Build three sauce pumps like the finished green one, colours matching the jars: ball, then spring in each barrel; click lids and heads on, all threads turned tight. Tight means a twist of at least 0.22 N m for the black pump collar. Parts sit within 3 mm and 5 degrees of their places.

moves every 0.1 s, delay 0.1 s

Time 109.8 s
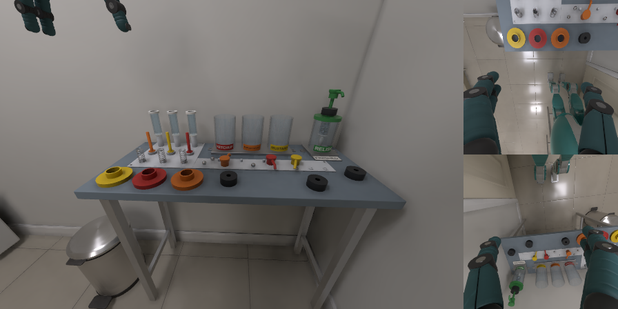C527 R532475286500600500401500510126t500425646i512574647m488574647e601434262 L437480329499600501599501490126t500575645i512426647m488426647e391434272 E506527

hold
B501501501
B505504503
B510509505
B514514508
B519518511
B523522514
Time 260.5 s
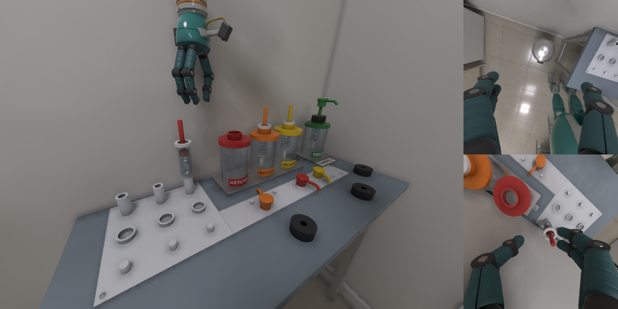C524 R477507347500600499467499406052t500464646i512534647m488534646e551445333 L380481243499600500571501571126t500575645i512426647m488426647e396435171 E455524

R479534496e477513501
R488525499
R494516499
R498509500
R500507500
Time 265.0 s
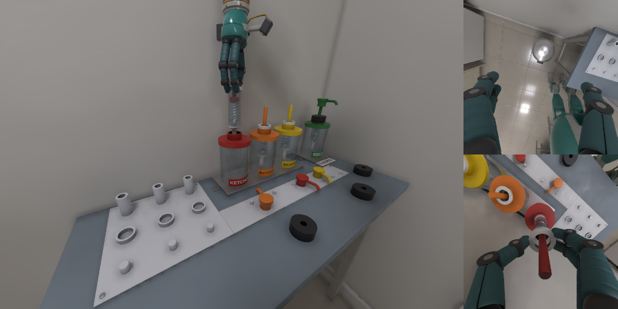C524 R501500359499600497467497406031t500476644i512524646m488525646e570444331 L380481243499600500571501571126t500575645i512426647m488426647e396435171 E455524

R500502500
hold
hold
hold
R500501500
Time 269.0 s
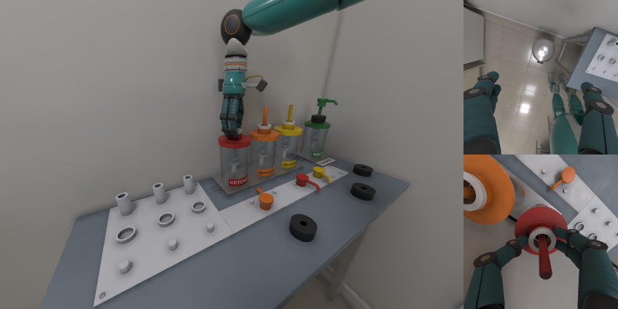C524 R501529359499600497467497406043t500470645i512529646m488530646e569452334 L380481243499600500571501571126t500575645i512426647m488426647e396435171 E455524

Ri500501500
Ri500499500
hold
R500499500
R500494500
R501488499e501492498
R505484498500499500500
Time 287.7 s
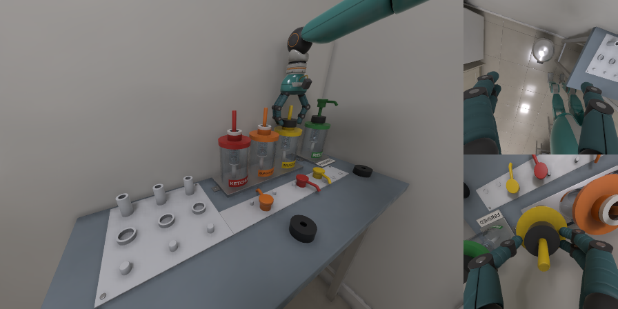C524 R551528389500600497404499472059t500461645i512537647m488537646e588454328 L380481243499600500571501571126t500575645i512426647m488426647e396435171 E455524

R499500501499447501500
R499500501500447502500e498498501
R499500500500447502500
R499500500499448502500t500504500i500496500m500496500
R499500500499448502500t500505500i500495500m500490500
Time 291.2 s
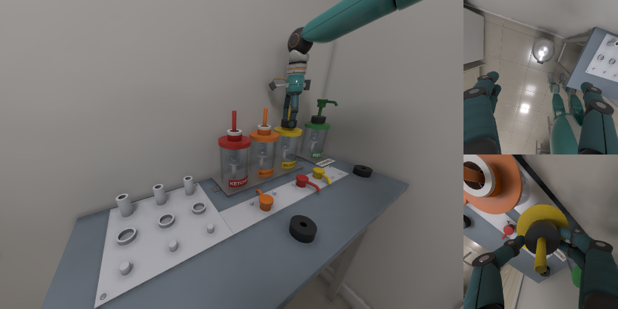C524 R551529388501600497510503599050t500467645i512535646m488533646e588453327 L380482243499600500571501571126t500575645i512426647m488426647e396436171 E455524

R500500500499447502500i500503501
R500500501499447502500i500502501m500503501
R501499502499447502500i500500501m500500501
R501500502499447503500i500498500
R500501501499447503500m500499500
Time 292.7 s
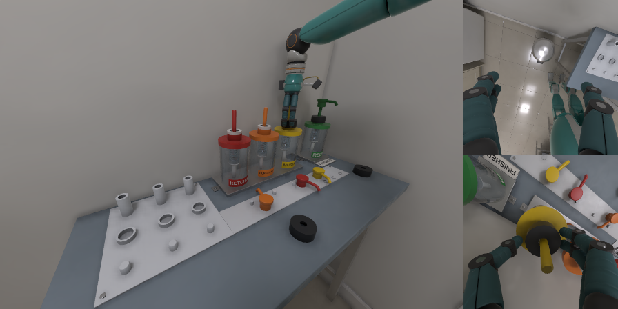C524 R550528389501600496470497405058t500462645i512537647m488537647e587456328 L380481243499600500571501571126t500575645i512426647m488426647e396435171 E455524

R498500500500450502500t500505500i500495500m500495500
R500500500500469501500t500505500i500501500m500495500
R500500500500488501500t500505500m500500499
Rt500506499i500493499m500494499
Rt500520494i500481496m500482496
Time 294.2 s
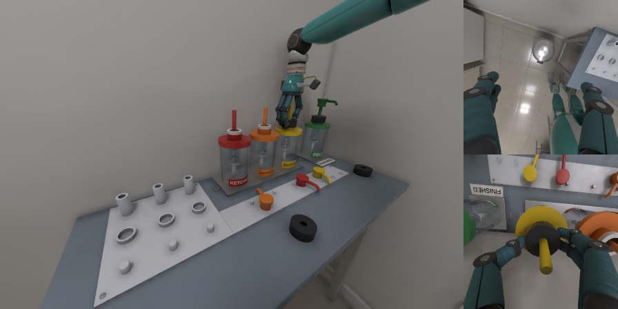C524 R551528389500600497416498445044t500471645i512532646m488531646e588455328 L380481243499600500571501571126t500575645i512426647m488426647e396435171 E455524

R501500499500556497500
R501500498501556497500
R501500498501557497500
R500500498500556497500e499497500
R500500498499556496500
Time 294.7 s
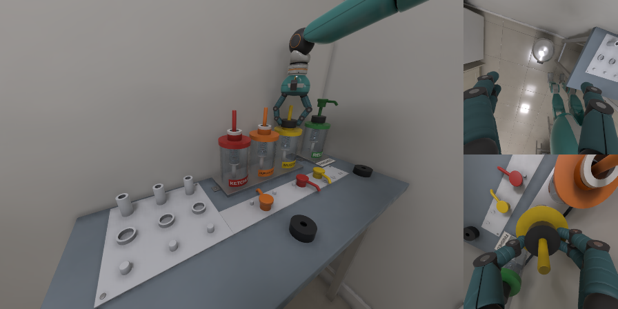C524 R551529388499600498411500545044t500470645i512532646m488531646e589454327 L380481243499600500571501571126t500575645i512426647m488426647e396435171 E455524

R500499498499556497500
R499500498499556497500
R499500498499556497500e495497502
R499500499499554497500t500530489i500476494m500476494
R499500499499543498500t500511498i500492499m500492499
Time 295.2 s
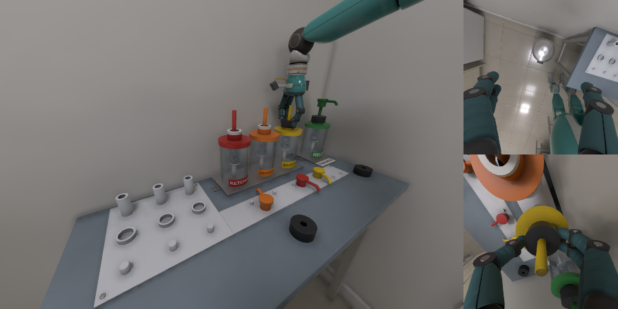C524 R550529388500600499493501600044t500470645i512532646m488531646e589452327 L380481243499600500571501571126t500575645i512426647m488426647e396435171 E455524

R499500499498526499500t500499500i500501500m500501500
R500500499498493500500t500498500i500502500m500502500
R501500499498464501500t500497499i500503500m500503500
R501500500499450502500t500497499i500503500m500503500
R500500501499447502500t500495500i500504500m500505500
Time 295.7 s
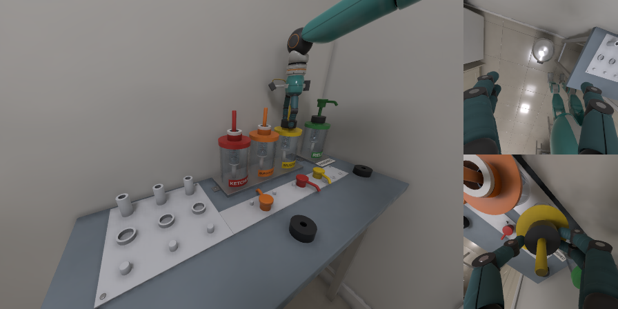C524 R551529388501600498509502600051t500467645i512535646m488534646e588453327 L380481243499600500571501571126t500575645i512426647m488426647e396435171 E455524

R501500501499447502500
R501500501499446502500i500501501m500501501e498499501
R501500501499446502500
R500499502500447502500i500499500
R500500502500448501500
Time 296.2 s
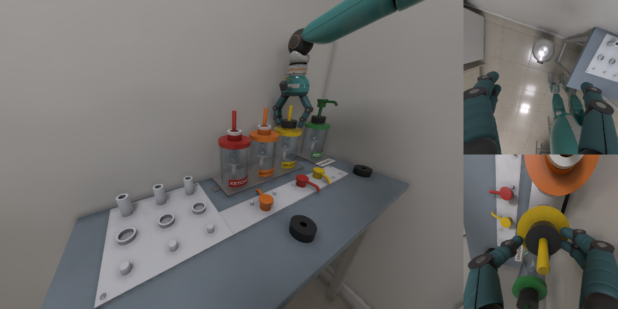C524 R551529388500600497422502563059t500462645i512539647m488538647e588453327 L380481243499600500571501571126t500575645i512426647m488426647e396435171 E455524

R500500501500448501500
R499500501499447502500t500499500
R500500501499447502500
R499500501499447502500e497498501
R499500501500447502500
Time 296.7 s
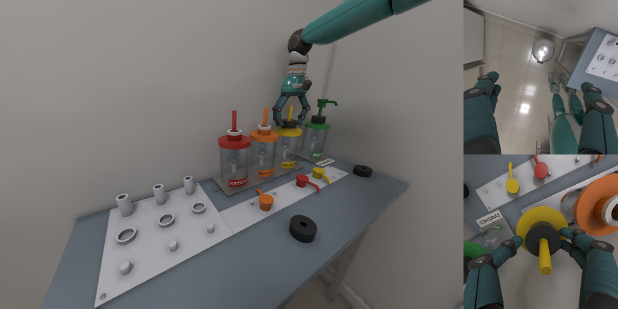C524 R551529389500600497404499471059t500462645i512538646m488537647e588455328 L380481243499600500571501571126t500575645i512426647m488426647e396436171 E455524

R498500501500447502500
R499499501500447502500
R499500500499447501500
R499500500499447501500t500504500i500496500m500496499
R498500500499447502500t500510500i500490500m500495499
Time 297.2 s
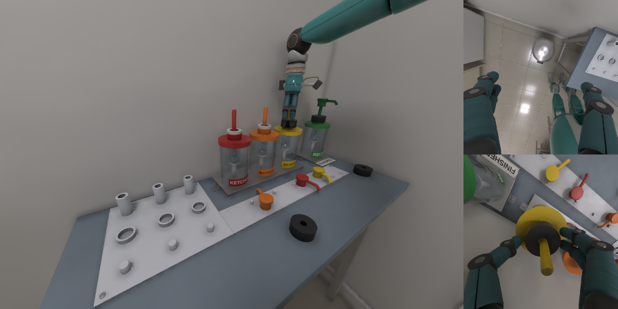C524 R550528389501600496470497405059t500461645i512538646m488537647e587455328 L380481243499600500571501571126t500575645i512426647m488426647e396435171 E455524

R499500500500451502500t500505500i500495500m500495500
R500500500500468501500t500505500i500501500m500495500
Rt500506499i500494499
Rt500521494i500482496m500484497
Rt500534486i500471492m500473492
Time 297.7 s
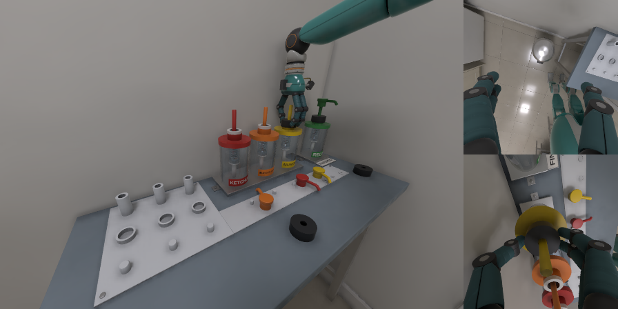C524 R550528389501600496536496407048t500468645i512534647m488533647e587456328 L380481243499600500571501571126t500575645i512426647m488426647e396435171 E455524

R500501500500504500500t500537483i500468490m500470490
R501500500501523499500t500538482i500467489m500469489e499496500
R501500501501544498500t500537483
R501500501501554498500
R502500500501555498500
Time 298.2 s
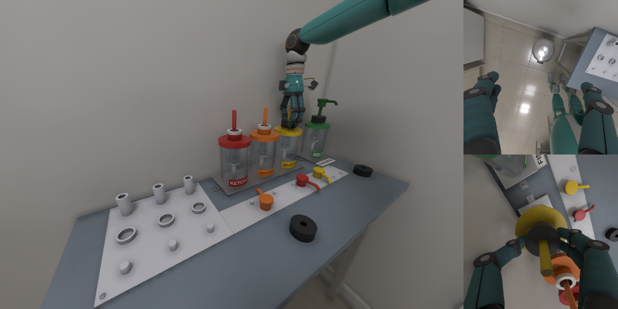C524 R550529389501600496504496400044t500471645i512532646m488532646e587455328 L380481243499600500571501571126t500575645i512426647m488426647e396435171 E455524

R502500500501556498500
R502500500501556498500e500495499
R502500499501557497500
R501500499501557497500
R501500499501556497500
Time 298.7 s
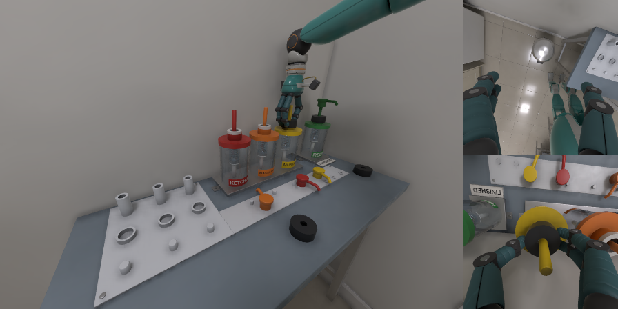C524 R550529389501600496416498446044t500470645i512532646m488531646e587454328 L380481243499600500571501571126t500575645i512426647m488426647e396435171 E455524

R501500499501557497500
R501500498501557496500
R501500498501556496500
R500500498500556496500e498497500
R500500498500556496500
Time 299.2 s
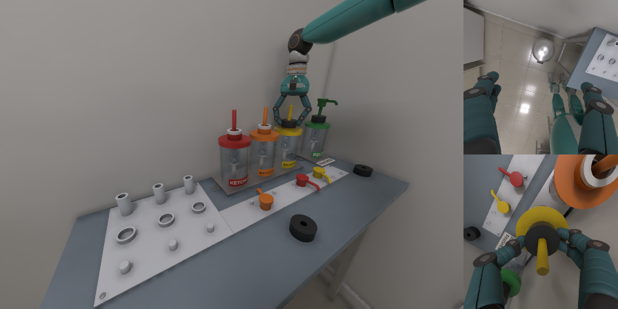C524 R551529388499600497411501545044t500470645i512531646m488531646e588454327 L380481243499600500571501571126t500575645i512426647m488426647e396435171 E455524

R500500498500556496500
R499500498499556496500
R499500498498556496500
R499500499498555497500t500530488i500476494m500478494e494498502
R499500499499543498500t500511498i500492499m500492499
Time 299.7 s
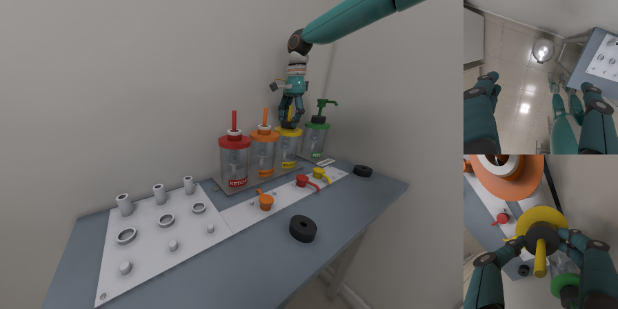C524 R550529388500600498493502600044t500470645i512531646m488531646e588453327 L380481243499600500571501571126t500575645i512426647m488426647e396435171 E455524

R499500499499525498500t500499500i500501500m500501500
R500500499498492500500t500498500i500502500m500502500
R501500499497462501500t500497499i500503500m500503500
R501500500498447502500t500497499i500503500m500503500
R500501500498444502500t500495500i500504500m500505500
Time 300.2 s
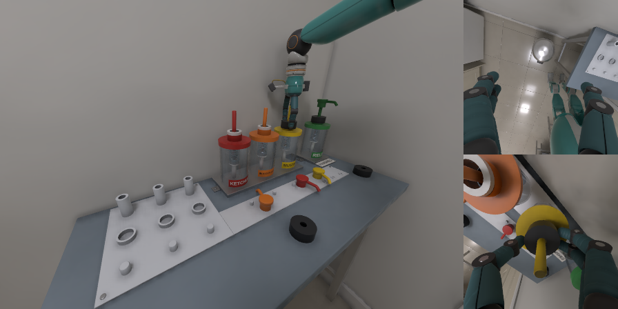C524 R551529388501600497508503600050t500467645i512535646m488534646e587453327 L380482243499600500571501571126t500575645i512426647m488426647e396436171 E455524

R501500501499444502500i500503501e499498500
R501500501499444502500i500501501m500502501
R501499501499444503500
R501499502499444503500i500499500
R501500502499444502500
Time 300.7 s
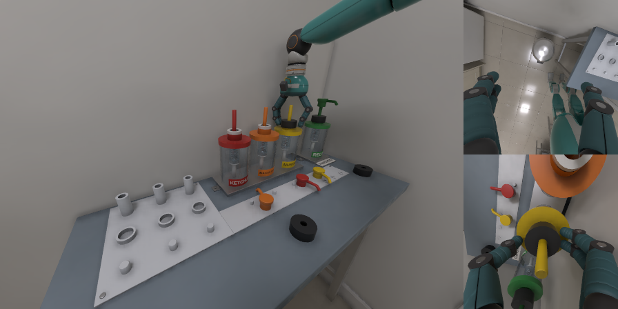C524 R551529388501600496418503557059t500462645i512538647m488538647e587453328 L380481243499600500571501571126t500575645i512426647m488426647e396435171 E455524

R499501501499443502500
R499501501499443502500
R499500501499444502500
R499500501499444502500e498498500
R499500501499443503500t500504500i500496500m500496500
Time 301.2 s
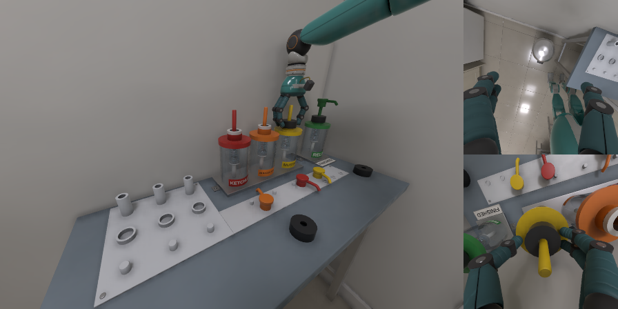C524 R551529389501600496409500459059t500462645i512538647m488538647e587455328 L380481243499600500571501571126t500575645i512426647m488426647e396435171 E455524

R498499501499444503500t500505500i500490500m500489500
R499500500500448502500t500505500i500495500m500495500
R499500500500467501500t500505500i500499500m500499500
R501500501500488500500t500505500
Rt500513497i500488497m500487497
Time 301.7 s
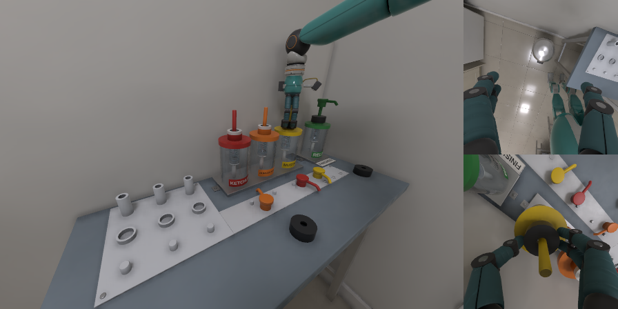C524 R550529389501600497476497403049t500467645i512534647m488533647e587455328 L380481243499600500571501571126t500575645i512426647m488426647e396435171 E455524

Rt500526491i500475493m500475493
R501500500500504500500t500536483i500466488m500466488
R502500500500523499500i500467489m500468489
R503500500501544498500t500537483i500467489m500467489
R503500500501555498500
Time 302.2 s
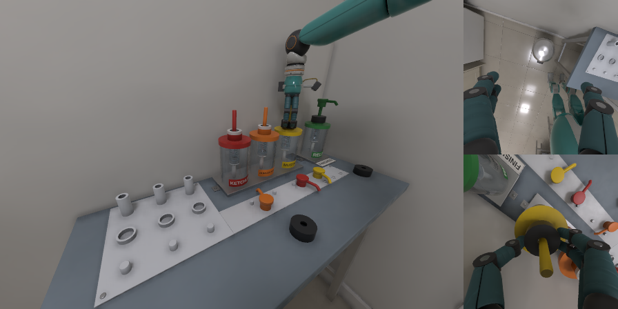C524 R550529389501600496465497406044t500470645i512532646m488531646e587455328 L380481243499600500571501571126t500575645i512426647m488426647e396435171 E455524

R503500500501554498500e500496499
R503500499501542498500
R503500499501528498500
R503500499500524498500
R503499499500526498500
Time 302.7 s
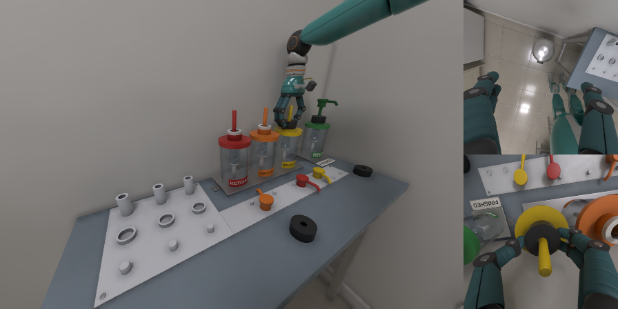C524 R550530389500600497409499459044t500470645i512532646m488531646e587455328 L380481243499600500571501571126t500575645i512426647m488426647e396435171 E455524

R502499499500527498500
R502499498501527498500
R502499498501528497500
R502499498500528497500
R502499498500527497500
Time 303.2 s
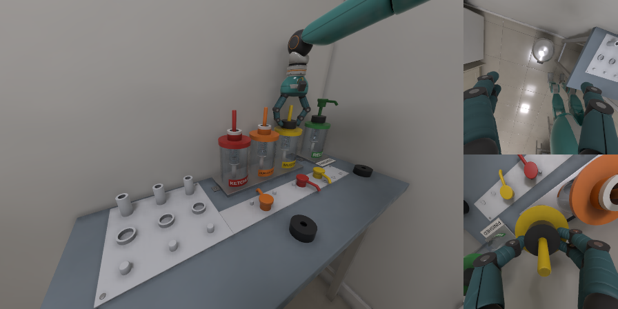C524 R551530389500600497400500506044t500470645i512532646m488531646e588454328 L380481243499600500571501571126t500575645i512426647m488426647e396435171 E455524

R502499498500527497500
R502499498500527497500e499496499
R502499498500527497500
R501499498499527497500
R501499498499528497500
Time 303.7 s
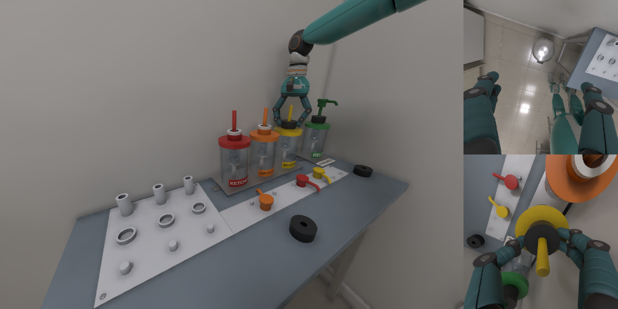C524 R551530389499600498414501552044t500470645i512532646m488531646e588454327 L380481243499600500571501571126t500575645i512426647m488426647e396435171 E455524

R501499498499528497500
R500500500500494500500
hold
hold
hold
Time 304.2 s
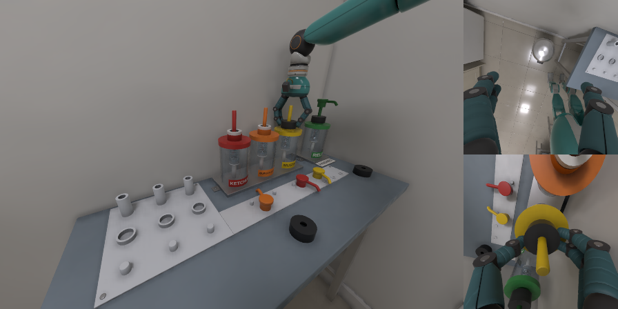C524 R551530389498600499422500563044t500470645i512532646m488529646e589454327 L380481243499600500571501571126t500575645i512426647m488426647e396435171 E455524

hold
R500500499499505499500t500536484m500470490
R500500498499509499500
R500500499499507499500
hold
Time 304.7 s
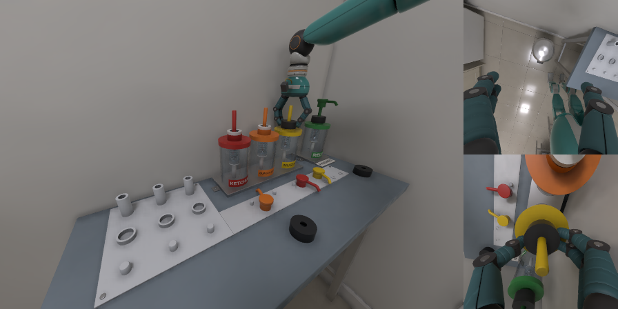C524 R551530389499600498427500568044t500470645i512532646m488530646e589454327 L380481243499600500571501571126t500575645i512426647m488426647e396435171 E455524

Rt500535485i500468490
hold
Rt500527490i500476494m500477493
Rt500510498i500491499m500492499
R500499499t500499500i500501500m500501500
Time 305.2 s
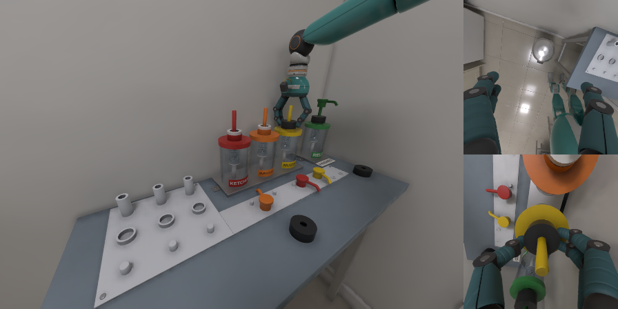C524 R551530389499600498428501570044t500470645i512532646m488530646e589454327 L380481243499600500571501571126t500575645i512426647m488426647e396435171 E455524

Rt500498500i500502500m500502500
R500500499t500497500i500503500m500502500
Rt500497500i500503500m500503500
Rt500495500i500504500m500505500
hold
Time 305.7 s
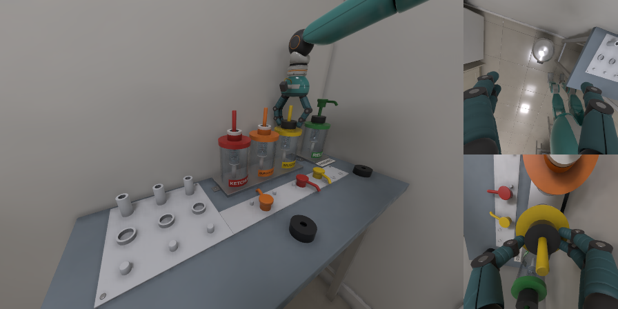C524 R551530388500600497429501570052t500466645i512536646m488534647e589454327 L380481243499600500571501571126t500575645i512426647m488426647e396435171 E455524

Ri500500501
Ri500499500m500501500
hold
Ri500499500m500499500
R500499500
hold
R500497500
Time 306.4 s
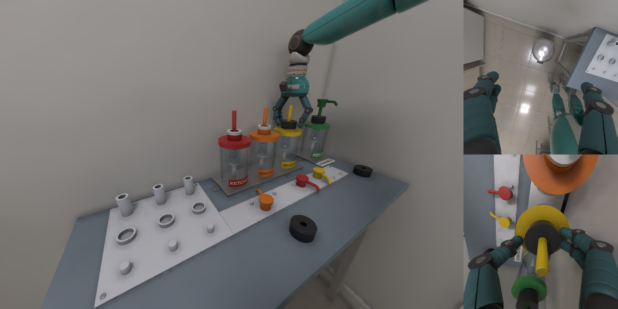C524 R551529388500600497429502570058t500462645i512537647m488537647e588454327 L380481243499600500571501571126t500575645i512426647m488426647e396435171 E455524

R500492500
R500485500
R501478498
R502471496500499500500
R506462493
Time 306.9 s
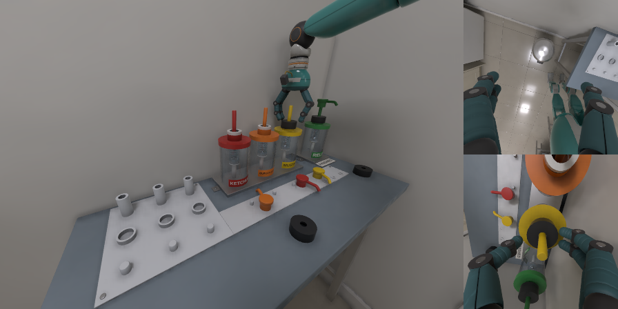C524 R551523388500600497429502570058t500462645i512537647m488537647e589452326 L380481243499600500571501571126t500575645i512426647m488426647e396435171 E455524

R512458490500499500500
R523466489500499500500
R533481489500498500500t500497500i500503500m500503500
R541500489
R545515490500499500500
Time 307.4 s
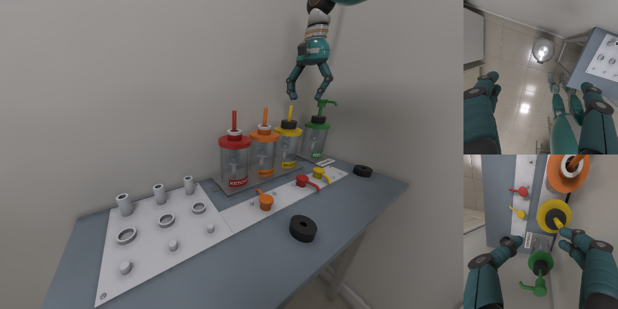C524 R561506383499600498427501569059t500462645i512537647m488537647e598447319 L380481243499600500571501571126t500575645i512426647m488426647e396435171 E455524

R546526491
R544531492500499500500
R542535493500498499500
R542537494
R540537495501499500500
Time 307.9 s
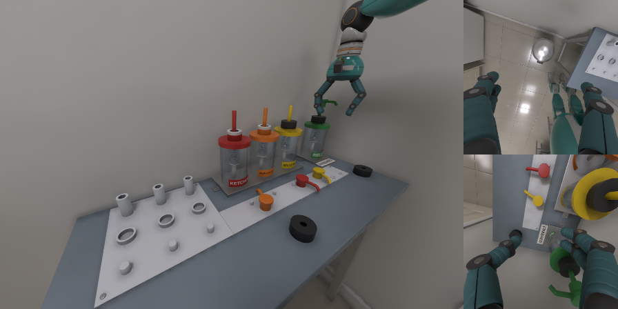C524 R584520379500600498426501567063t500460645i512540647m488539647e608445311 L380481243499600500571501571126t500575645i512426647m488426647e396435171 E455524

R539537495501499500500
R539538494500498500500
R539539494
R538540495501499500500
R535540495501499500500
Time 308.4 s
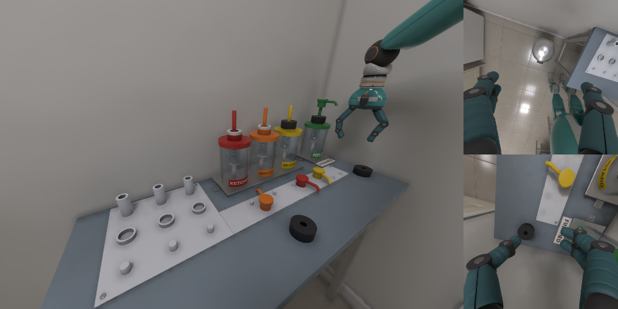C524 R606540376500600498424501565063t500460645i512540647m488540647e609447310 L380481243499600500571501571126t500575645i512426647m488426647e396435171 E455524

R530537496
R522531497500499499500
R513523498
R505515499
R501509500
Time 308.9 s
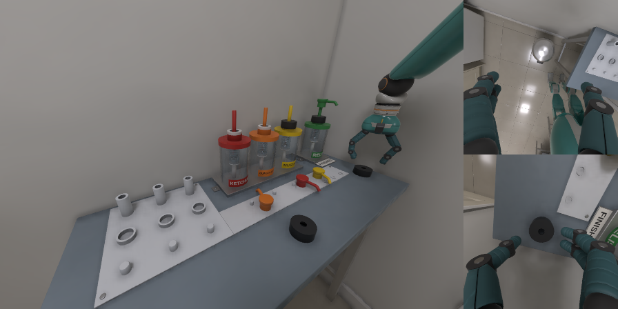C524 R620558374500600499423501564063t500460645i512540647m488540647e605454316 L380481243499600500571501571126t500575645i512426647m488426647e396435171 E455524

R500507500
R500504500
R500502500
hold
hold
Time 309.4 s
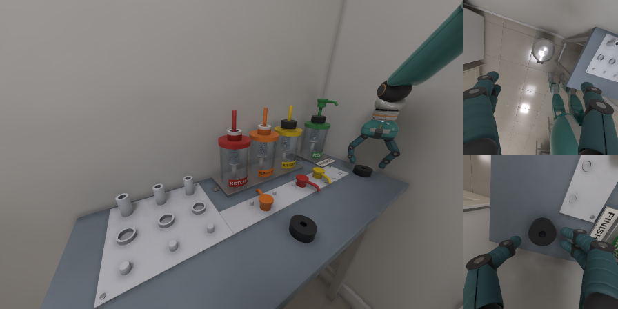C524 R620562374501600499423501564063t500460645i512540647m488540647e605456318 L380481243499600500571501571126t500575645i512426647m488426647e396435171 E455524

hold
R500508502501499500500t500503500i500498500m500498500
R500515503501499501500t500509499i500493499m500493499
R500519502t500504500i500497500m500497500
R500517501t500502500i500497500m500497500
R500511500t500504501i500495501m500495501
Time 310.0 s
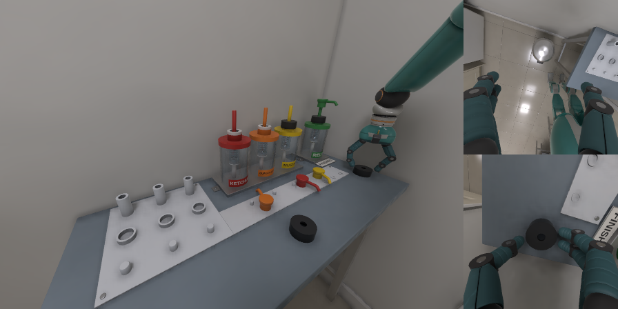C524 R620567375500600500423500563053t500465645i512536646m488535646e603461320 L380481243499600500571501571126t500575645i512426647m488426647e396435171 E455524

Ri500495500m500495500
R500501500t500504500i500495500m500495500
Rt500507499i500494499m500495499
Rt500522493i500483496m500484496
Rt500535485i500472491m500473491
R500499500t500536484i500471490m500472490
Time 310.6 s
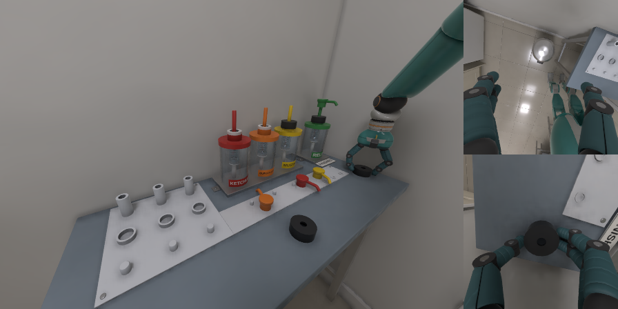C524 R620570375500600500423500563046t500469645i512532647m488531646e602463321 L380481243499600500571501571126t500575645i512426647m488426647e396435171 E455524

R500494500500499500500t500534486i500471491m500472491
R499488500500498500500t500532487
R496481500500493500500i500472492m500473492
R491475500500486500500t500531488i500473492m500474492
R482466500500479500500t500530488
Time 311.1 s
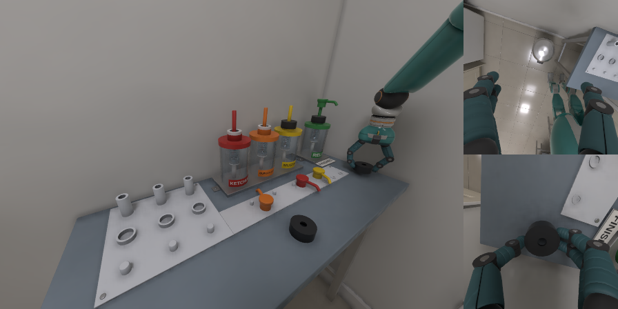C524 R619565375500600500420500559044t500470644i512532646m488531646e604459319 L380481243499600500571501571126t500575645i512426647m488426647e396435171 E455524

R472459500500473500500t500530489m500475493
R464458499500469500500i500474493
R460461499500468500500
R457464500499468500500t500529489
R455465501499468500500
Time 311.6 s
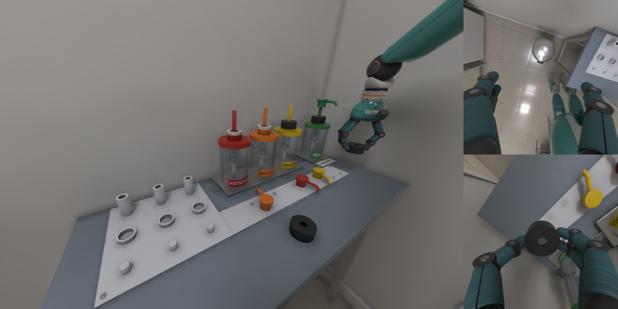C524 R604545375500600501401500514044t500470645i512532646m488531646e609447311 L380481243499600500571501571126t500575645i512426647m488426647e396435171 E455524

R454467500499469501500
R453468500500469501500
R452470500500468500500
R452471500499469500500
R451472500499469500500
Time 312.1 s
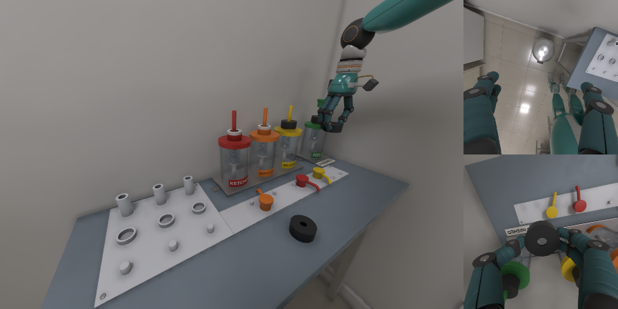C524 R579527374500600501410500455044t500470644i512532646m488531646e609445310 L380481243499600500571501571126t500575645i512426647m488426647e396435171 E455524

R450472500500468501500
R450473500500468501500
R450474500499469500500
R448476500499469500500
R448479500500469500500
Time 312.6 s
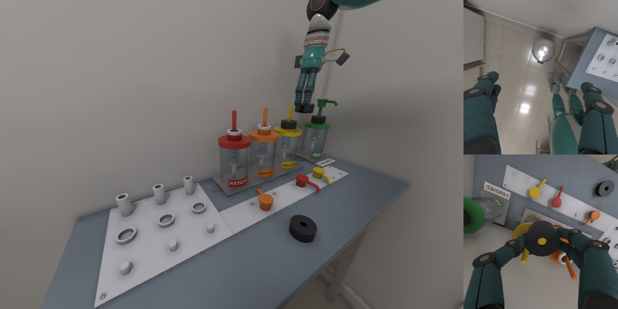C524 R552512374500600500450500413044t500470644i512532646m488531646e601447318 L380481243499600500571501571126t500575645i512426647m488426647e396435171 E455524

R449486500500470500500
R453493499500473500500
R466502499500481500500
R480509499500490501500e488502506
R492514499500496501500e496501502
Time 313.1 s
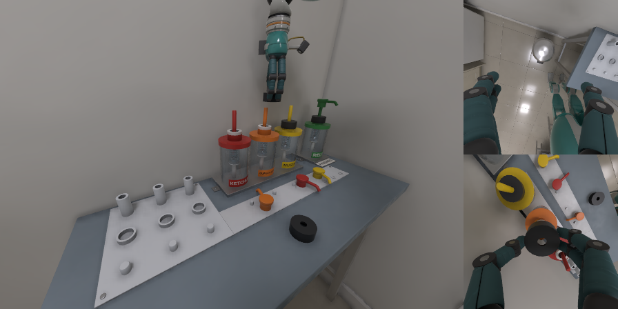C524 R528506374500600500498500400044t500470644i512532646m488531646e586451327 L380481243499600500571501571126t500575645i512426647m488426647e396435171 E455524

R498515499e499502501
R501513500
R500508501
R500505500
hold
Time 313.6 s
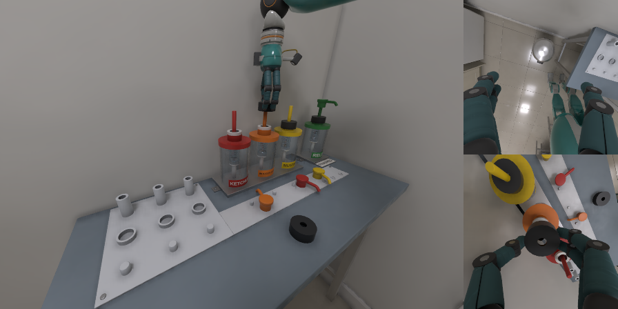C524 R525512374500600500502500400044t500470644i512532646m488531646e585452328 L380482243499600500571501571126t500575645i512426647m488426647e396436171 E455524

hold
R501500500
hold
R500500500
hold
R499502501500500499500
